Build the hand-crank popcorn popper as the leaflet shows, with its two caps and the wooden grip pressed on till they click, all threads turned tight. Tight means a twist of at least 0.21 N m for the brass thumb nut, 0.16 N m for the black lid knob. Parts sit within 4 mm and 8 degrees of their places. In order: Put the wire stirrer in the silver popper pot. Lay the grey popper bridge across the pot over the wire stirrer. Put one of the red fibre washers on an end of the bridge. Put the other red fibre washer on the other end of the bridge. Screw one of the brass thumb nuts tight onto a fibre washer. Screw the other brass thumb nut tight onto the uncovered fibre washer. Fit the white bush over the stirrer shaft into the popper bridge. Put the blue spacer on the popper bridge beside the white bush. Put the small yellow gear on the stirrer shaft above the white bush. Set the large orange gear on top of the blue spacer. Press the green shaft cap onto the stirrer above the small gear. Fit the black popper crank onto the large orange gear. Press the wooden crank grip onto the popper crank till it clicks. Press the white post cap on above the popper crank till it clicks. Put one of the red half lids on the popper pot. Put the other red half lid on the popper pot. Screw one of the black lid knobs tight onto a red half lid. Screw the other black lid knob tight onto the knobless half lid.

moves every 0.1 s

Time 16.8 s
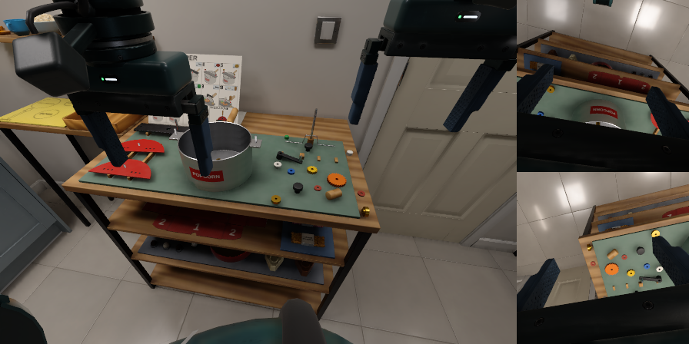C540 R551536315500600501402500518110e606495266 L472548307500600500401500517110e399505293 E509541

hold
B501501501
B505505502
B510510505
B514515507
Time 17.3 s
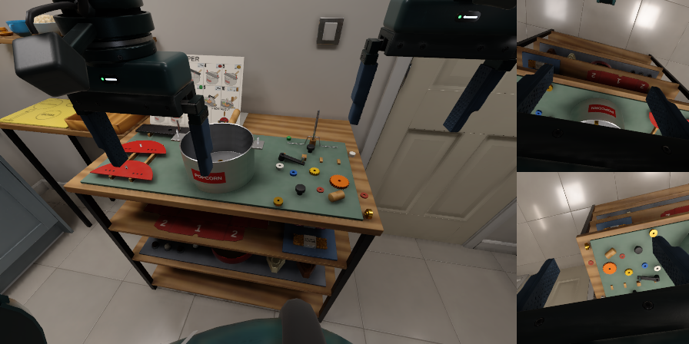C540 R551536315500600501402499518110e606495266 L472548307500600500401500517110e399505294 E509541

B518520510
B522524512
B526528513
B529531514
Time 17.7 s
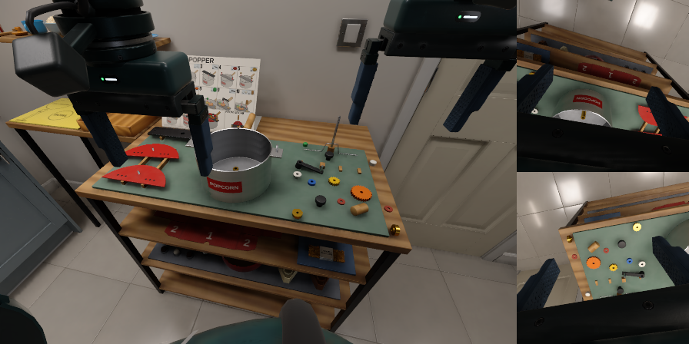C540 R551536315500600501402499518110e604495269 L472548307500600500401500517110e397505295 E509541

B531533516
B533535517
B533536518
B534536518
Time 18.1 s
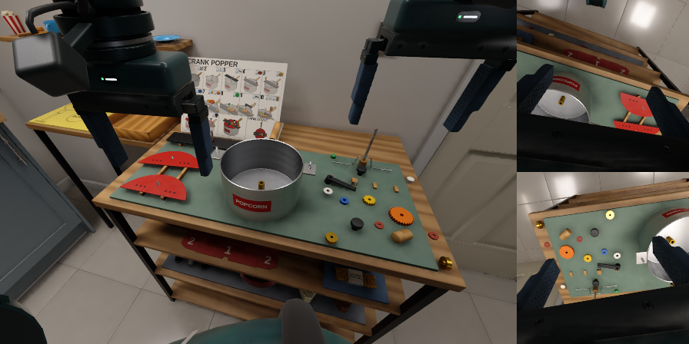C540 R551536315500600501402500518110e604495269 L472548307500600500401500517110e397505295 E509541

B534536518
B533535517
B531534516
B529532515
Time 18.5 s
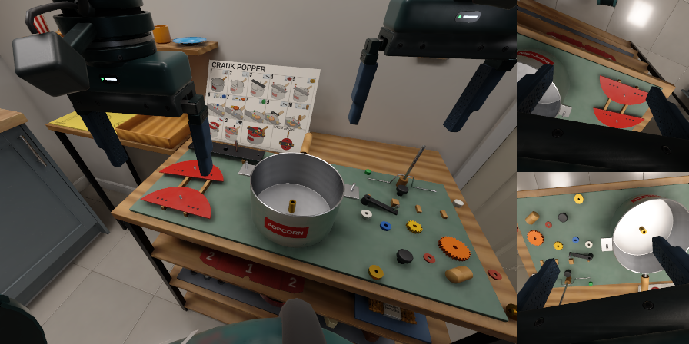C540 R551536315500600501402500518110e604495268 L472548307500600500401500517110e397505295 E509541

B527529514
B524525513
B520521511
B516517508
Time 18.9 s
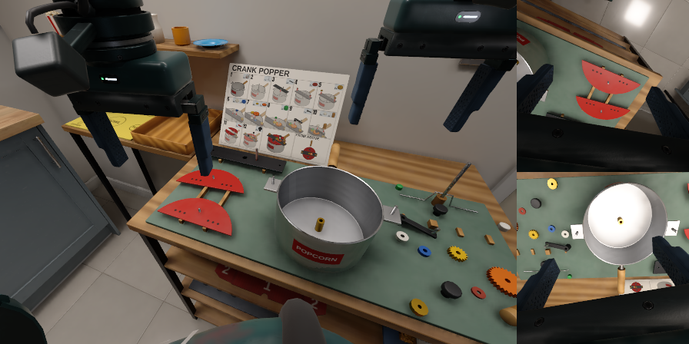C540 R551536315500600501402500518110e606495266 L472548307500600500401500517110e399505293 E509541

B511512506
B507507504
hold
hold
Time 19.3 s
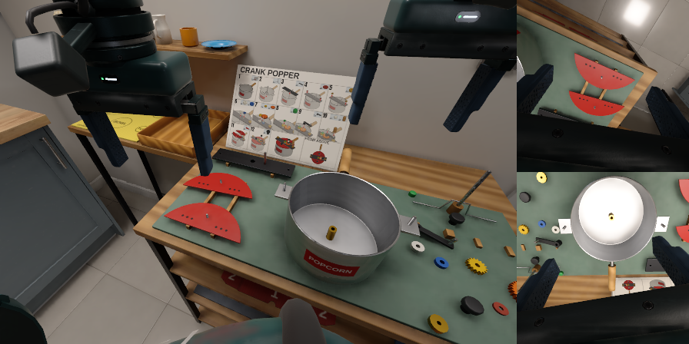C540 R551536315500600501402500518110e606495266 L472548307500600500401500517110e399505293 E509541

hold
hold
hold
R514500505500501500460 L497501514500495500468
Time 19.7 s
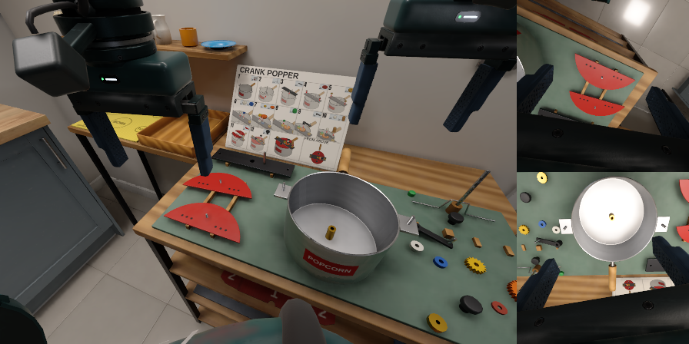C540 R551536315500600501402500518110e606495266 L472548307500600500401500517110e399505293 E509541

R528502510500501500460 L494504529500488500500
R539510515500502500460 L493512540500481500500
R544517517500503500460e519515493 L492520545500475500500e503507507
R546520517500503500460e518516493 L491524547500471500500e504507508
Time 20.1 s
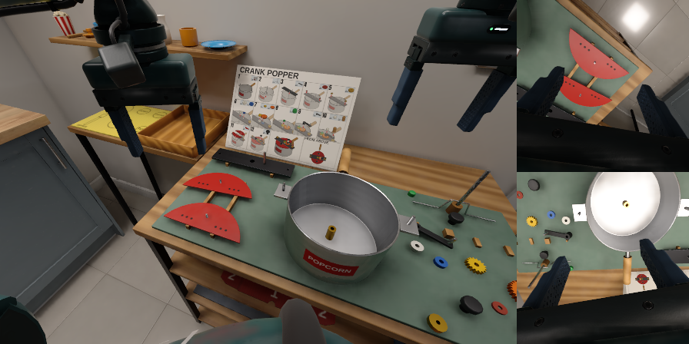C540 R565539319500600501402499520083e613501263 L470552321500600500400500495087e400508296 E509541

R546521516500503499460e516517494 L491525547500468500500e506507511
R546523516500503499460e514517495 L491526546500466500500e507508512
R545523516500504500461e512516496 L491527546501464500500e509508513
R545524516500504500500e510515498 L491528546501463500500e512508514
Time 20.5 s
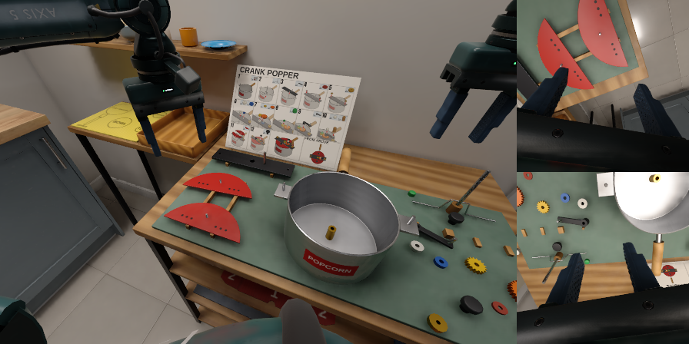C540 R587550327499600500403499526043e619508261 L465565344500600499418500442078e403511301 E509541

R545524516500504499500 L492528546501464500500e514508515
R545524517500504499500 L492528546501465500500e517509517
R544524516500504500500 L492528546500467500500e519511517
R544525516500504500500 L492528546500469500500
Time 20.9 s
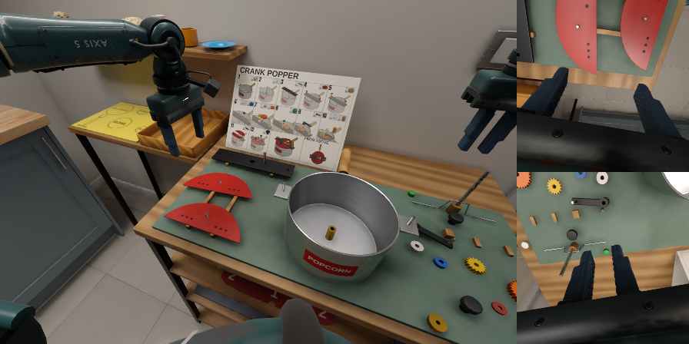C540 R608561334499600500405500531022e622515262 L461577364500600499459499409078e411516309 E509541

R544525516500503499500 L492528545501473500500
R544525516501503499500 L493524539501479500500
R542524516501503500500 L495519531501486499500
R537521514500502500500 L498511518501493499500
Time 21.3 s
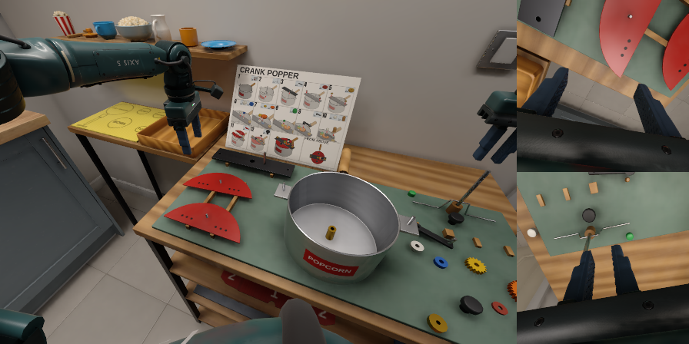C540 R627572340500600500407500536022e622521266 L458588380500600499490499401078e421523316 E509541

R530517512
R516509506
R504502502
hold
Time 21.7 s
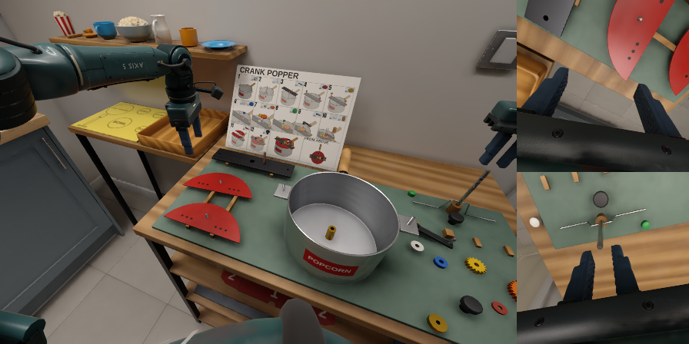C540 R636577343500600500407500537022e620525271 L458589382500600500492500400078e422524317 E509541

hold
R500511498
R501522496
R502525496 L500500500
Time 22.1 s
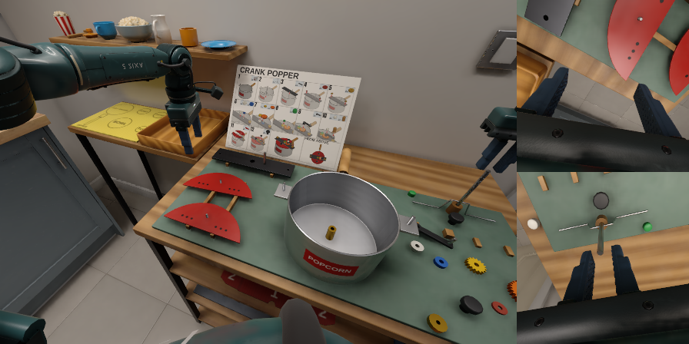C540 R636581343500600500407500537022e622526270 L458589382500600500492500400078e422524317 E509541

R501521498
R499512500
R500504500
R500500500
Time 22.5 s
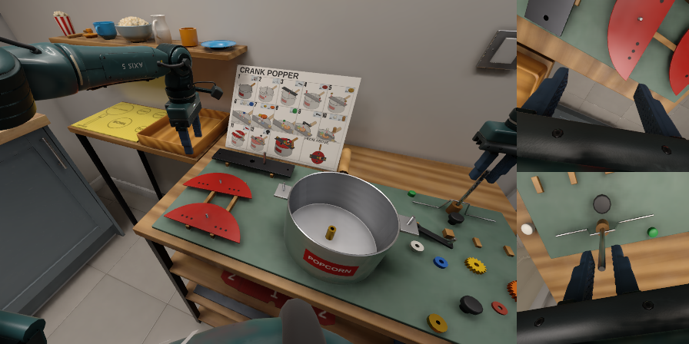C540 R636587342500600500407500537022e622529269 L458589382500600500492500400078e422524317 E509541

R500500500500501500478
hold
hold
hold
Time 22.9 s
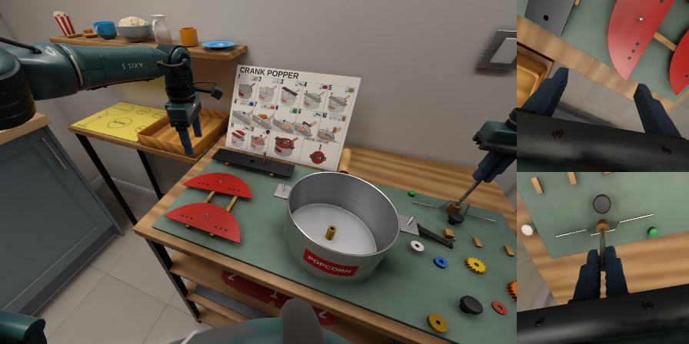C540 R636587342500600500407500538007e622529269 L458589382500600500492500400078e422524317 E509541

hold
hold
R500486500
R498472500
R487466497e498482495
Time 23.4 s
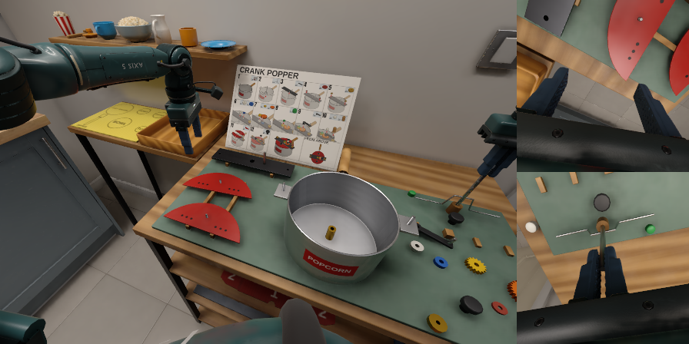C540 R636581342500600500407500538007e622527269 L458589382500600500492500400078e421524317 E509541

R473467494
R462469492500500500500
R456473491
R453476489
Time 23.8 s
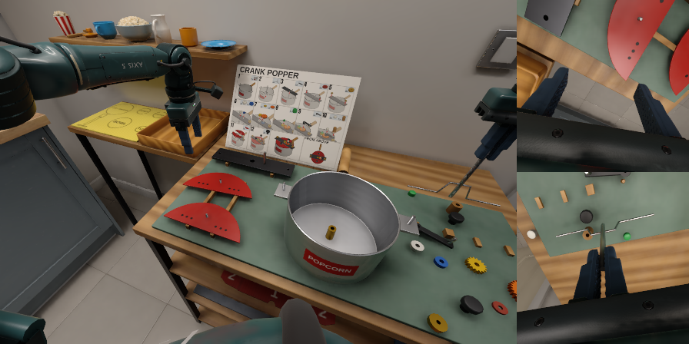C540 R620568339501600500407501538007e622519265 L458589382500600500492500400078e422524317 E509541

R452477489
R452478490e494484499
R451479490e491483501
R450481489e490485503
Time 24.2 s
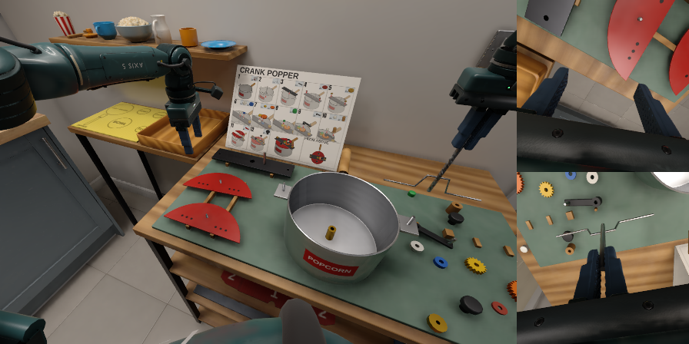C540 R599558335501600500407500538007e620512264 L458589382500600500492500400078e422524317 E509541

R450483489e489486505
R450483489
R450485489
R449487489
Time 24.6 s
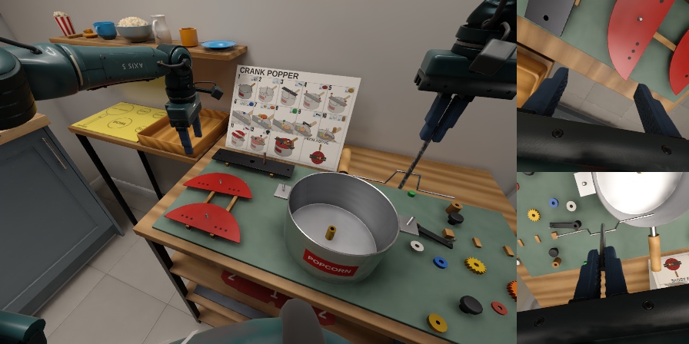C540 R577551330501600500407501538007e614506267 L458589382500600500492500400078e422524317 E509541

R448490489e479485510
R448496489e478486511
R450502489e478489513
R462513491500501501500
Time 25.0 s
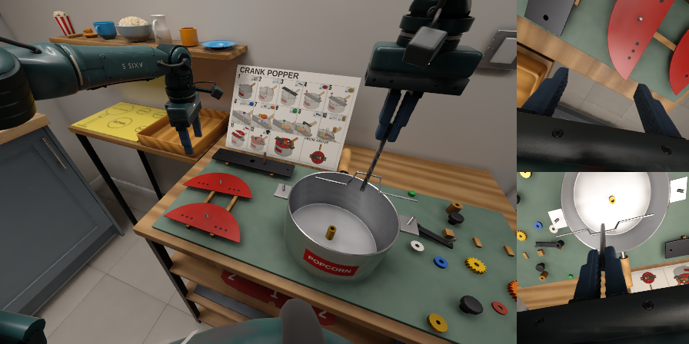C540 R554549326501600500407501537007e605500273 L458589382500600500492500400078e422524317 E509541

R476521494
R489515498
hold
R500500500
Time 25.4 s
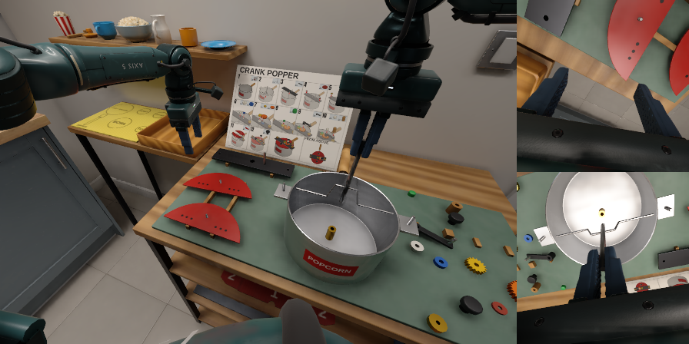C540 R547555325500600500408500538007e602501275 L458589382500600500492500400078e422524317 E509541

hold
R501502500
R501510499
R502520499500499500500
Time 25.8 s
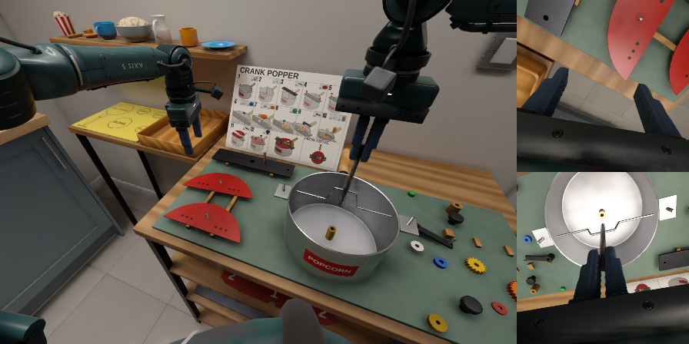C540 R547558324500600500408500538007e603502275 L458589382500600500492500400078e422524317 E509541

R502527499
R501530500e502508504
R500528500
R499523499
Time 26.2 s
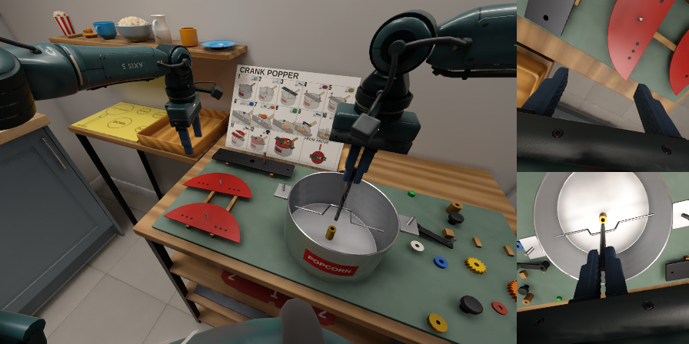C540 R548570324500600500407500538007e604506277 L458589382500600500492500400078e422524317 E509541

R500512500
R500503500
R500500500
hold
R500501500
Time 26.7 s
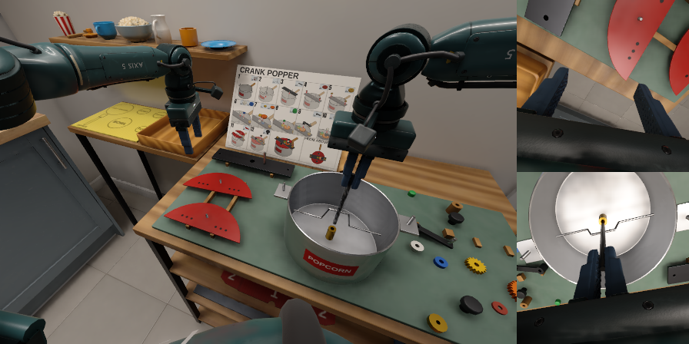C540 R548572324500600500407500538007e605507278 L458589382500600500492500400078e422524317 E509541

R500506500
R500511499
R500511499
R500508500
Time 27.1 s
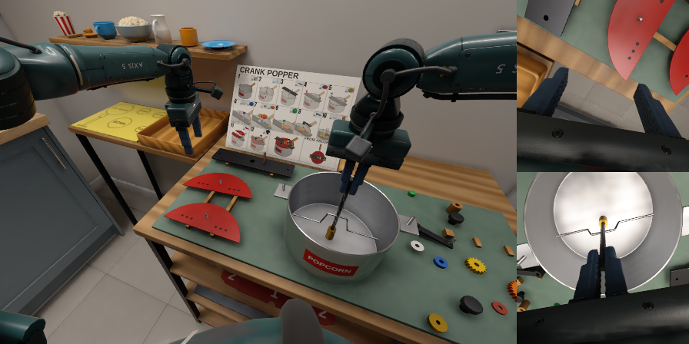C540 R547577324500600500407500538007e605509279 L458589382500600500492500400078e422524317 E509541

R500506500
R500505500
R500503500
R500501500
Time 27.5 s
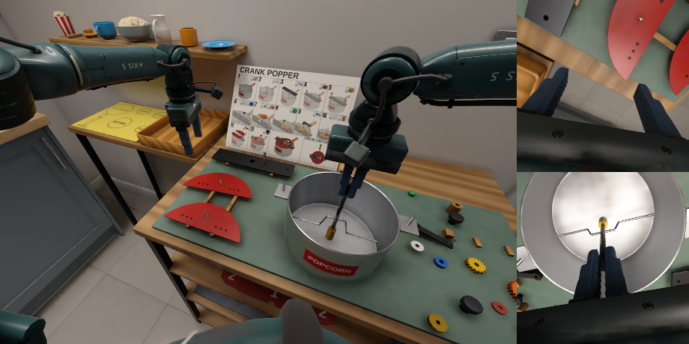C540 R547578324500600500407500538007e605510279 L458589382500600500492500400078e422524317 E509541

hold
hold
R500508500
R500516500
R500518500
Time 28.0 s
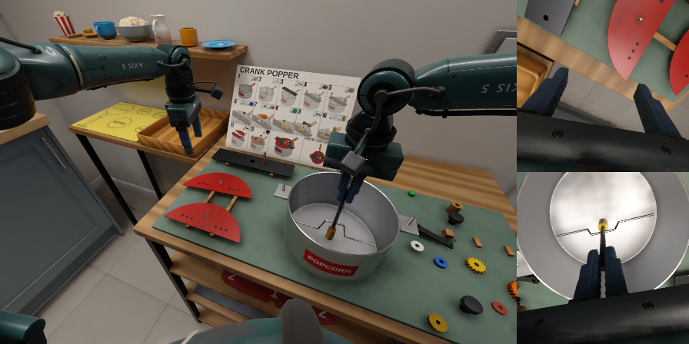C540 R547582324500600500407500537007e605511280 L458589382500600500492500400078e422524317 E509541

R500515500500500500515
R500508500
hold
hold
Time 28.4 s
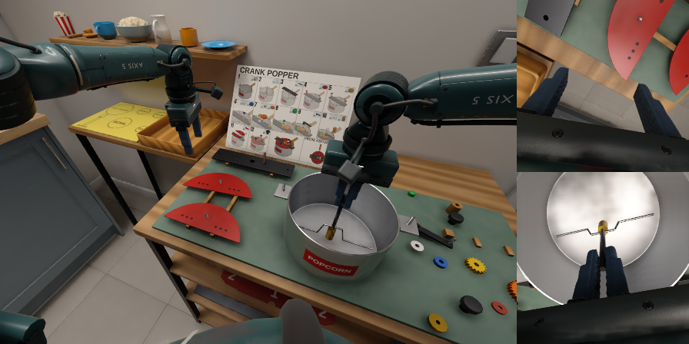C540 R547586324500600500407500538013e605513281 L458589382500600500492500400078e422524317 E509541

hold
hold
hold
hold
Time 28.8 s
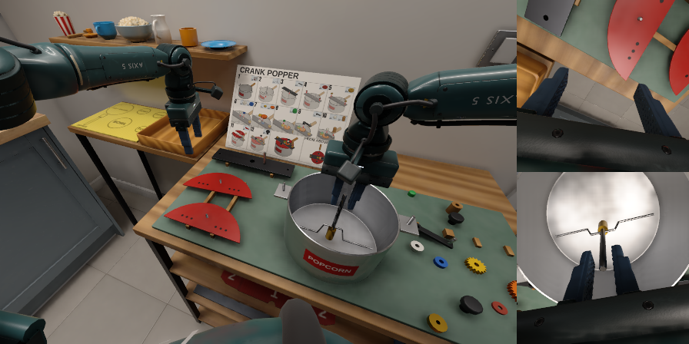C540 R547586324500600500407500537022e605513281 L458589382500600500492500400078e422524317 E509541

hold
hold
R500490500e499493497
R500479500e499489495
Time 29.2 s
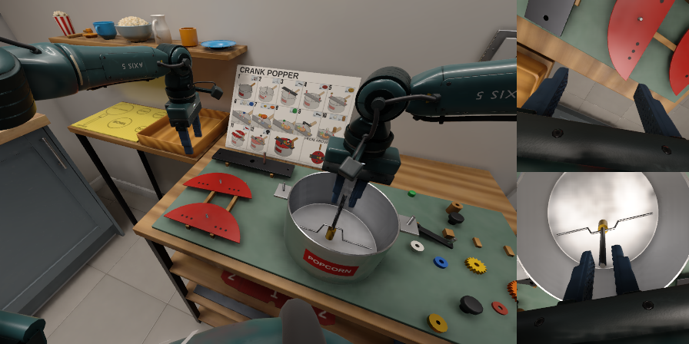C540 R547583324500600500407500537022e605512281 L458589382500600500492500400078e422524317 E509541

R500475500e498489495
R500478500
R500487500
hold
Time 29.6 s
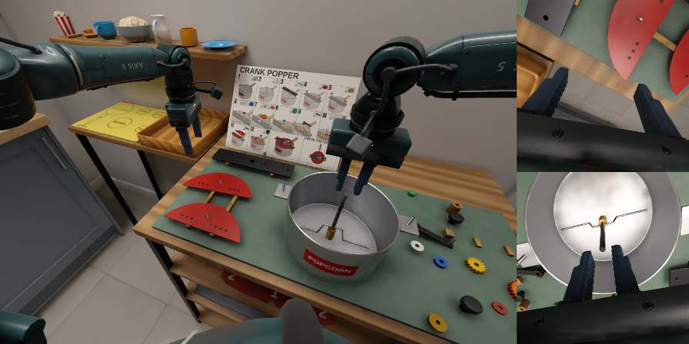C540 R547576324500600500407500537022e605509279 L458589382500600500492500400078e422524317 E509541

hold
hold
B500501496
B500504483
B501509465
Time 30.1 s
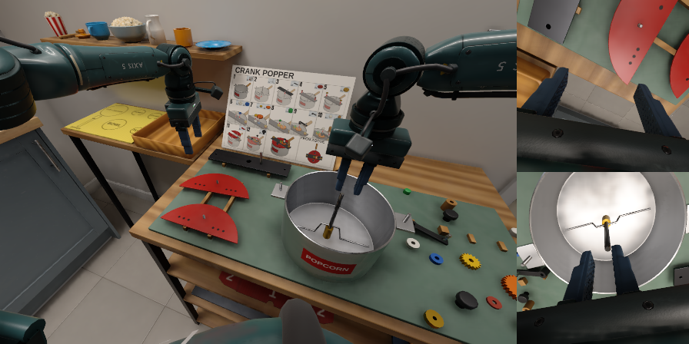C540 R548576324500600500407500537022e605509280 L458589382500600500492500400078e421524315 E509541

B501513450
B502516441
B502516438
B502515441
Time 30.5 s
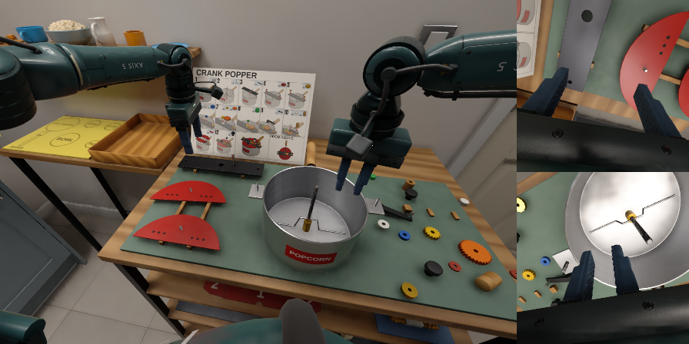C540 R548576324500600500407500537022e604509281 L458589382500600500492500400078e420524315 E509541

B501513451
B501509466
B500504483
hold
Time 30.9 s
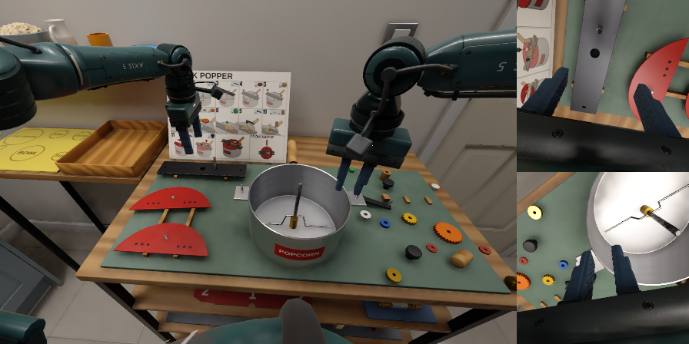C540 R548576324500600500407500537022e605509279 L458589382500600500492500400078e422524317 E509541

hold
hold
hold
hold
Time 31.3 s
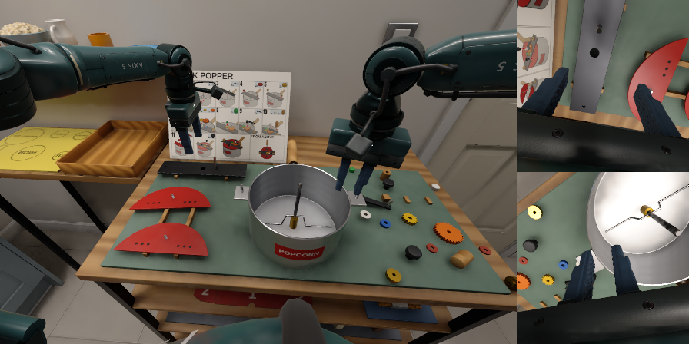C540 R547576324500600500407500537022e605509279 L458589382500600500492500400078e422524317 E509541

R513496498 L501506503
R528494497 L502515507
R541499496 L504525510
R548507495 L505531510
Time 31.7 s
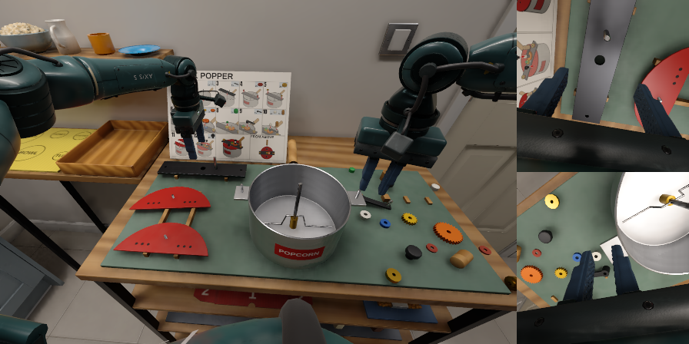C540 R561575322500600500407500538022e612510273 L459597385500600499492499400078e425528319 E509541

R551512495e528512473 L504529509501499500500
R551514494 L502522507
R550514494 L500512503
R549516495
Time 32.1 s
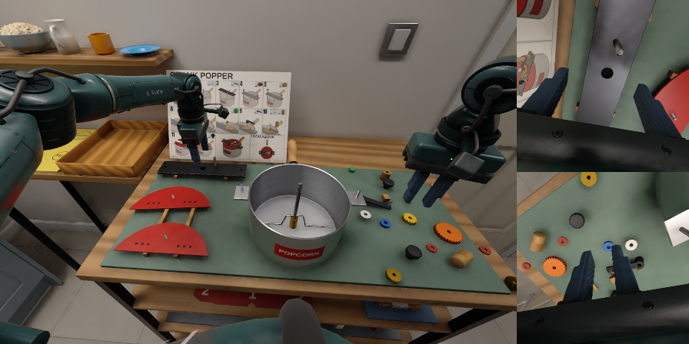C540 R581580320499600500407499537022e624517260 L460605387500600500492500400078e428534320 E509541

R549517495
R548516494e515514476
R543514495e511510479
R534511497
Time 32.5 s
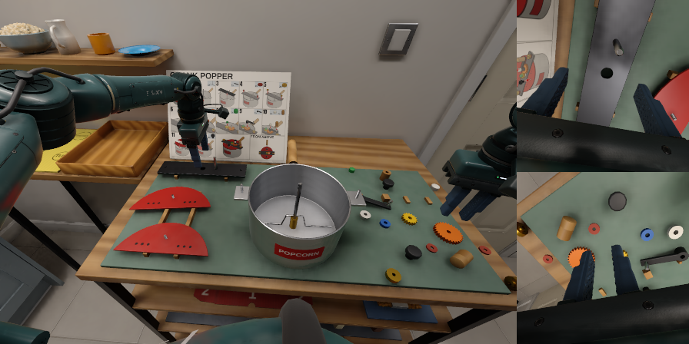C540 R603588317499600500407499537022e631524249 L460605387500600500492500400078e428534321 E509541

R518506498
R505502499 L500500501
R500500500
hold
L500501499
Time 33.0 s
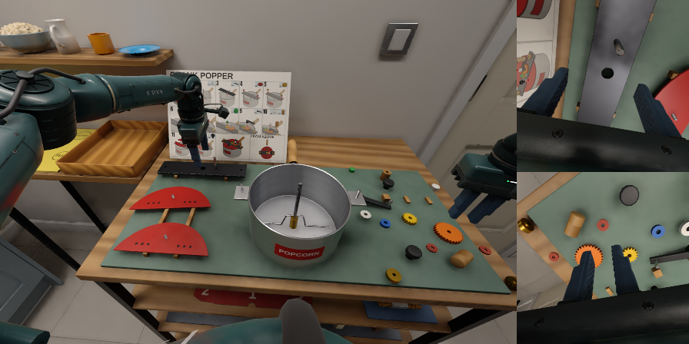C540 R606589316500600500407500537022e632525247 L460605387500600500492500400078e428534321 E509541

L500508497
L499516496
L498521496
L499521498500501500500
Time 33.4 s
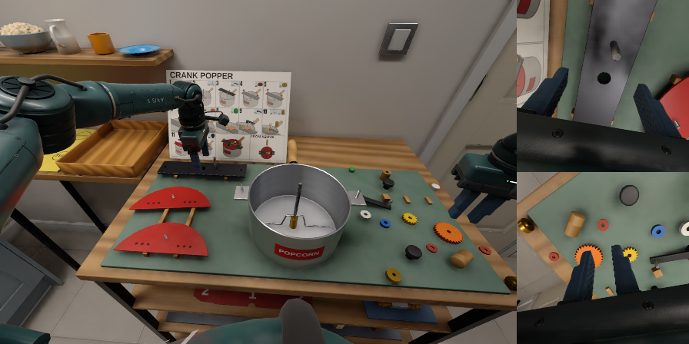C540 R606589316500600500407500537022e632525247 L460610386500600500492500400078e427536320 E509541

L500517499
L500512500
L500506500
L500502500
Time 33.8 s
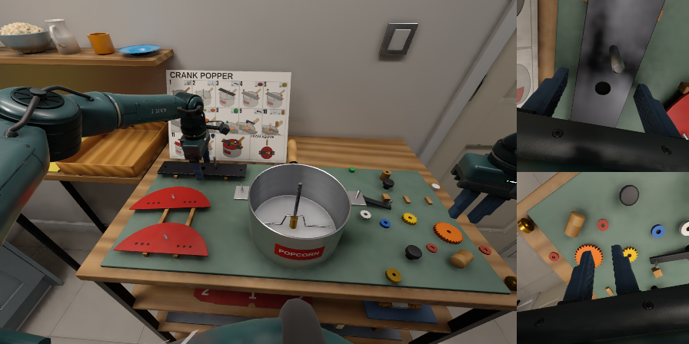C540 R606589316500600500407500537022e632525247 L460617385500600500491500400078e427539321 E509541

hold
L500500500500500500460
L500500500500500500460
L500500500500500500460
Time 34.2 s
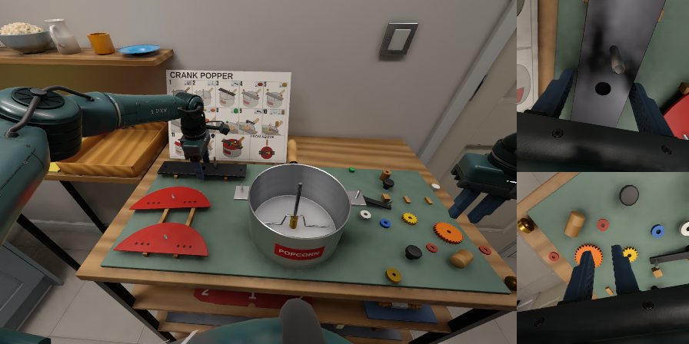C540 R606589316500600500407500537022e632525247 L460617385500600500491500400067e427539321 E509541

L500500500500500500460
L500500500500500500460
L500500500500500500490
L500500500500500500490
L500500500500500500490
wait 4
L500486500
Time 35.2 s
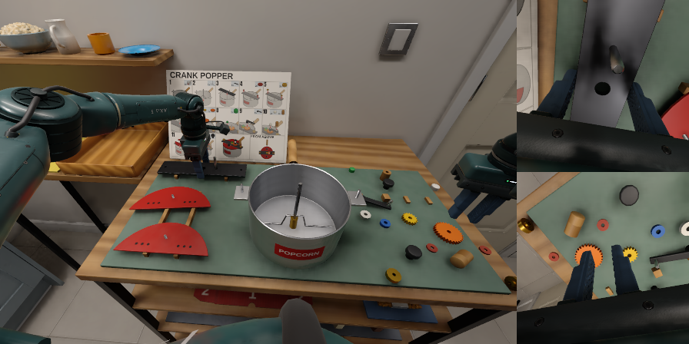C540 R606589316500600500407500537022e632525247 L460617385500600500491500400060e428539321 E509541

L501472499
L508460494
L516455487e497471496
L525457481
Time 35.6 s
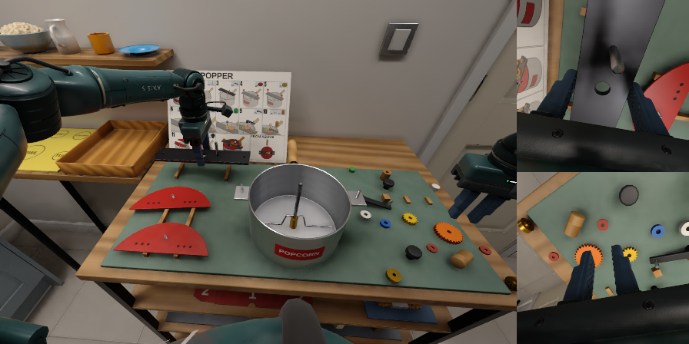C540 R606589316500600500407500537022e632525247 L465599382500600501492501400060e425530319 E509541

L531464476
L535470473
L537474472
L538477471
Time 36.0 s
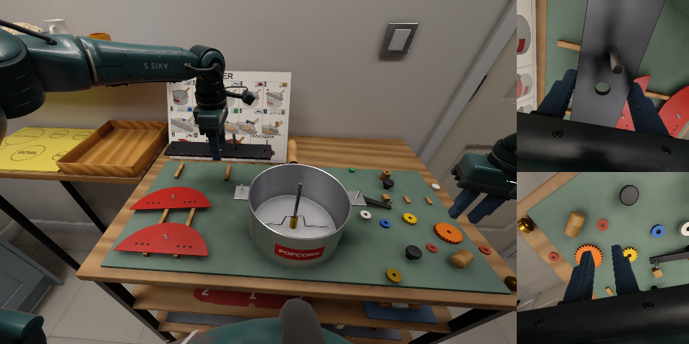C540 R606589316500600500407500537022e632525247 L480587370501600501492501400060e426520317 E509541

L539479471
L540482470e517483498
L540484470
L541485469
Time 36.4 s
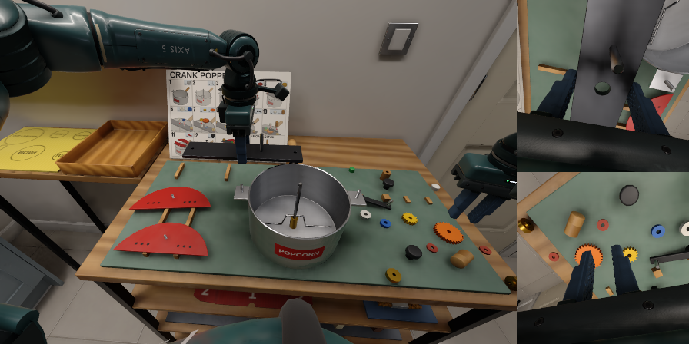C540 R606589316500600500407500537022e632525247 L495580358501600501492501400060e433513316 E509541

L541486469
L541489469
L542491469
L542494469e530491497
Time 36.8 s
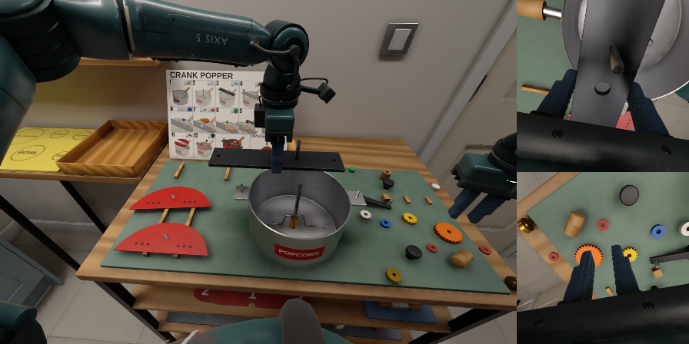C540 R606589316500600500407500537022e632525247 L516575342501600501492501400060e444509315 E509541

L540497470e531492496
L534503475e527497497
L526508481
L514507490
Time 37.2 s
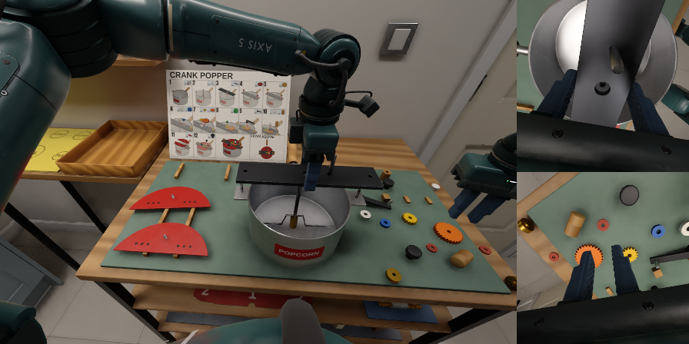C540 R606589316500600500407500537022e632525247 L529577333501600501492501400060e456507314 E509541

hold
hold
L499498500
hold
hold
